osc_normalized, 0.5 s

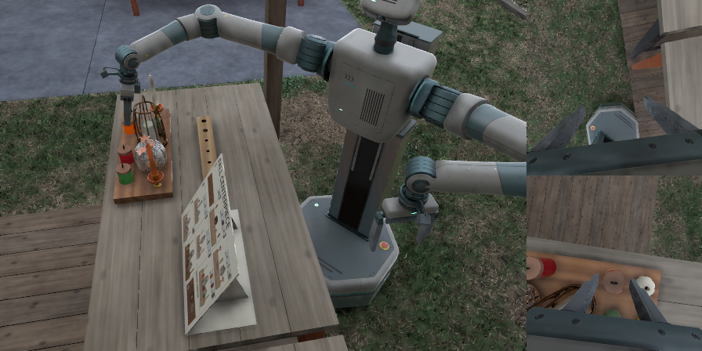R 546 -764 95, 16 -13 -98, -64 -77 0, 67. L 464 349 146, 0 2 -100, 74 -67 -1, 128. Base. Camera 1237 485 1065, -56 -45 -70, -63 77 2

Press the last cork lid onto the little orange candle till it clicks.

[0.000, -0.034, 0.615, 0.000, 0.000, 0.000, -0.04, 0.003, -0.001, -0.001, 0.000, 0.000, 0.000, -0.99, 0.000, 0.000, 0.000]
